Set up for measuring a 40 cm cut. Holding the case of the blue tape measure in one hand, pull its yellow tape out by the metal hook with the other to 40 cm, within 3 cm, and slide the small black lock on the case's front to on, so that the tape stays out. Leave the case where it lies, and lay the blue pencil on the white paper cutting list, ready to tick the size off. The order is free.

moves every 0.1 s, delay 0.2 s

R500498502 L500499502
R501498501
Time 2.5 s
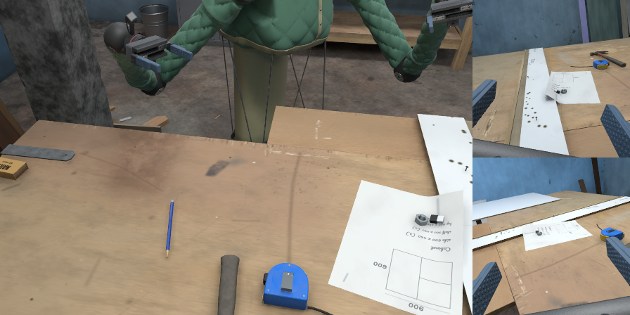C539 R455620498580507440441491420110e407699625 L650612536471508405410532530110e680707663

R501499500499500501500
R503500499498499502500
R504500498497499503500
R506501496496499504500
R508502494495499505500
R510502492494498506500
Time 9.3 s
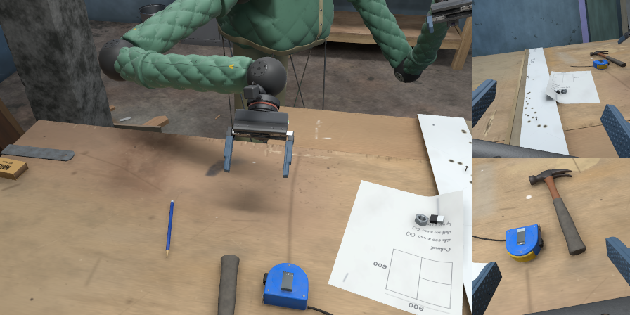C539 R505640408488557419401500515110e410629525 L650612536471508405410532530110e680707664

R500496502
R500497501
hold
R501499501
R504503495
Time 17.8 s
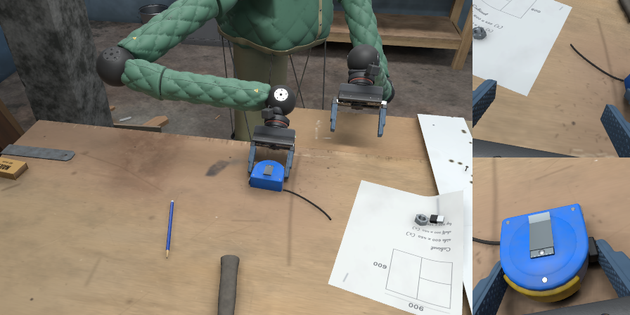C539 R515683457482557420402500522100e405638534 L573659471482556419402500522110e632701605

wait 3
R501493502
R501483503
R500472503500498500494
R499466503500494500500
R497470502501489500494
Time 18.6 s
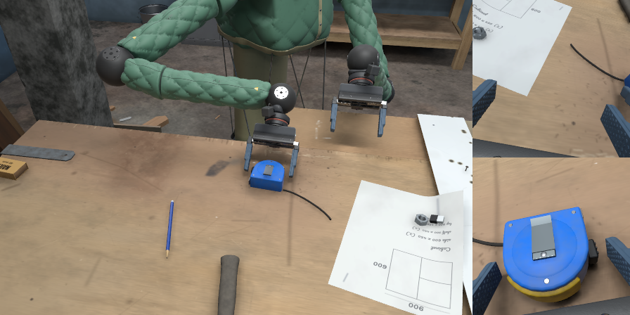C539 R515679458482558420402500522110e404634533 L573659471482556419402500522110e632701605

R495482499501484500500
R494492497502482501494
R493497497502481501500
R493497497502481500494
R493496498502481500500
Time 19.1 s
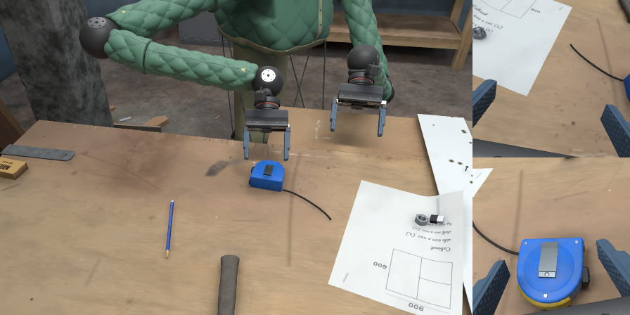C539 R513669457502559420400499497092e394607539 L573659471482556419402500522110e632701605

R494496498502481500494 L496499501e501497495
R494498498502481500500 L486500500e505492491
R493498498501481500494 L472502498e510483485
R492498498501481500500 L459504497e514473478
R493499498501481500494 L450506496e514467472
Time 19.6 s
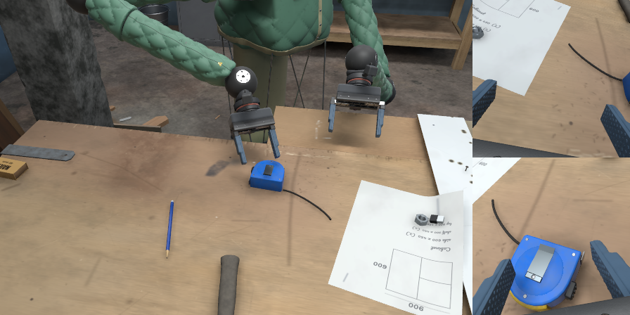C539 R510669455528562427407499463074e391579546 L569659470482556419402500522110e635698602

R494500498501481500500 L448507496e509464469
R493500498500481499494 L446506496e502462467
R493501498500481499500 L447506496e495463468
R493503499500481499494 L447506496501501501500e488465469
R493503499499481499500 L448505496e482466470
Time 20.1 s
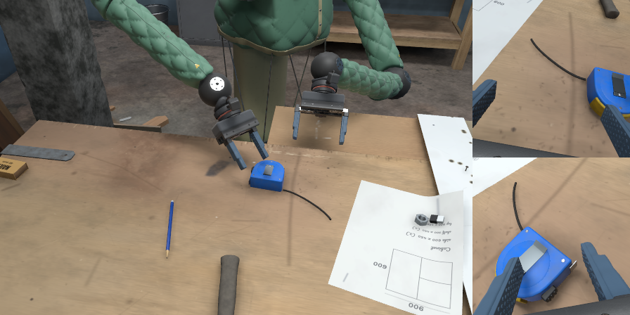C539 R506670453552562442425500434062e393564549 L542664467483556419402501521110e639680587

R493504498499481499494 L453505497e479471474
R493504498499481499500 L464503499e480479481
R493505499499481498494 L479501500e485488489
R493504499499481498500 L491499501e491494495
R493504500499483499494
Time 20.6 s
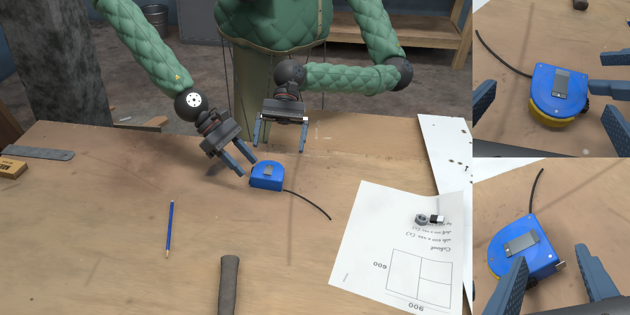C539 R502673451570561462453500412044e399557544 L519667465482556419402500522110e631667576

R494503500499488499500
R496501501499492499494
hold
R500498501500499500494 L500498501
hold
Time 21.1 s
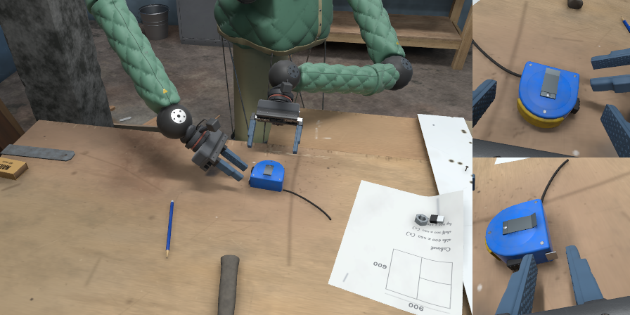C539 R499676450578558479475500403032e401558540 L517667465481556419403500522110e631667576

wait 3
R500498502
hold
R500498502
hold
hold
L499504497
L497511492e493496496
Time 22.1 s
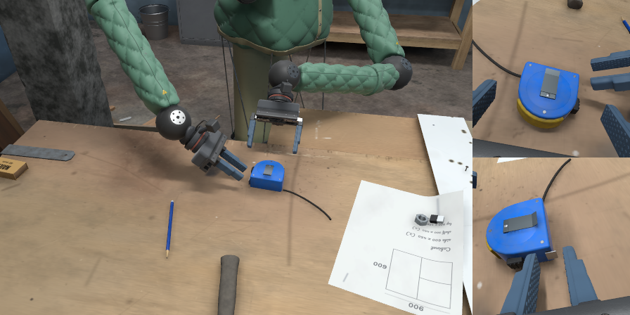C539 R499676450578559479475500403026e401558540 L517667465481556419403500522110e631667576

L496518489e494493494
L497521489e494492494
L497521491e493494495
L498518494e493495496
L498515496e494496496
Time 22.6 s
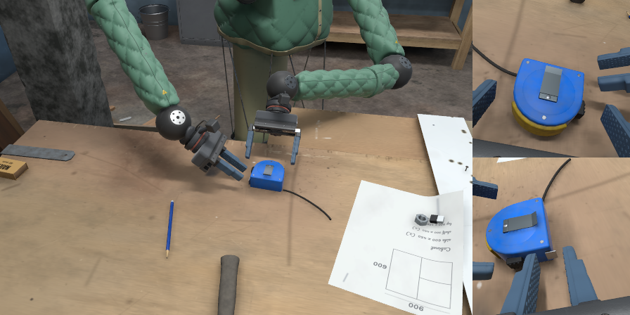C539 R499676450578559479475500403026e401558540 L516676459482556419402500522110e629664574

L499513497e494497496
L499506498e494498497
hold
hold
L500498502499500499460
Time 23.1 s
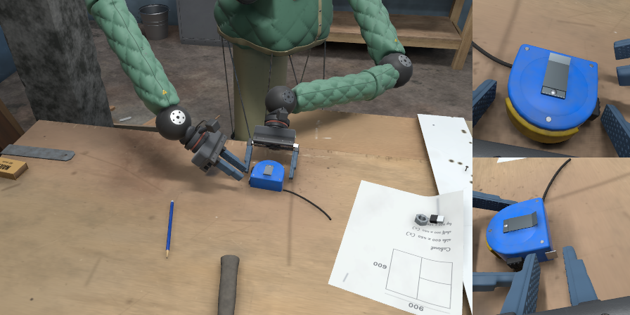C539 R499676450578559479475500403026e401558540 L515683457481556419402500522110e629663573

L500499501499500499460
L500498501500500500460
L501498501500500500460
L501498501500500500490
L500498502500500500490
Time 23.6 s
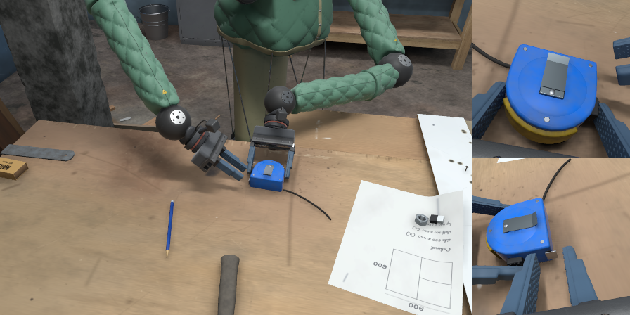C539 R499676450578559479475500403026e401558540 L515683457482556419402500522087e629663573

L500498502500500500490
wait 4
R501504502
R503511502
R503515502500500501500
R504515501
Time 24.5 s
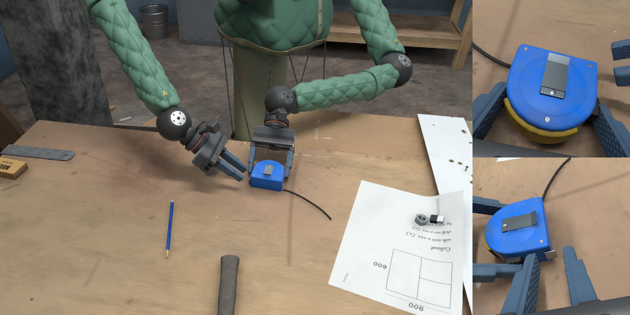C539 R499678450578559479475500403026e401561540 L515683457482556419403501522087e629663573

R505509501
R505503501
hold
hold
hold
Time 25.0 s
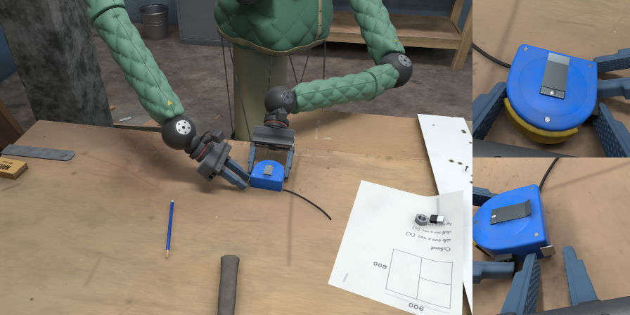C539 R501683450578559479475500403026e401565537 L515683457482556419403501522087e629663573

R501498502500500500474
hold
hold
hold
hold
hold
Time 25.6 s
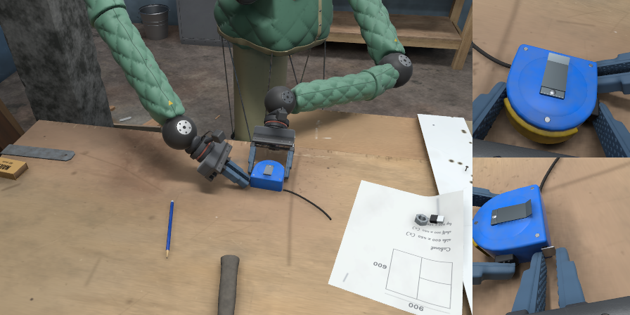C539 R502683450578559480475500403012e401565537 L515683457482556419402501522087e629663573

R490497504
R478497507
R463497511
R454498513e493490513
R450497514e495489512
R449498514e495491511
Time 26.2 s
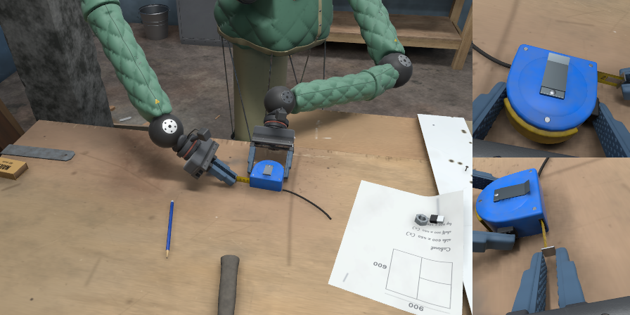C539 R488683454578559480475500403012e398561543 L515683457482556419402501522087e629663573

R447498514e495492511
R448498514e496494509 L501498501
R447498514e496495509
R448498514e497497507
R449498514e497499505
